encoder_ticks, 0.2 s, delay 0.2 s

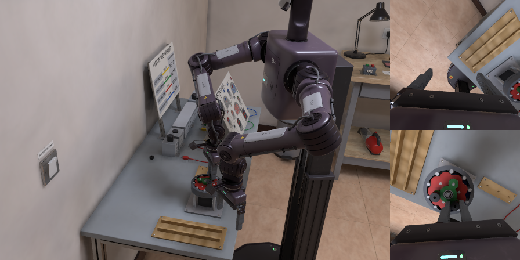R joints 73 9 -108 97 -71 -20 -13, 337 23 135, 1 0 -100, 20 -98 0, 21. L joints 91 76 -123 121 -61 -15 -28, 328 322 170, -1 -1 -100, 36 -93 0, 109. Torso joints 879. Base. Camera 607 1370 1069, -13 -87 -47, -99 13 3
2879,2150,823,3156,1235,1819,1895,21,3083,2911,647,3420,1349,1875,1725,109,879,0,0,2048

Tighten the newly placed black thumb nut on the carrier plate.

2878,2154,828,3160,1230,1823,2039,0,3085,2913,648,3423,1346,1875,1727,109,878,0,0,2048
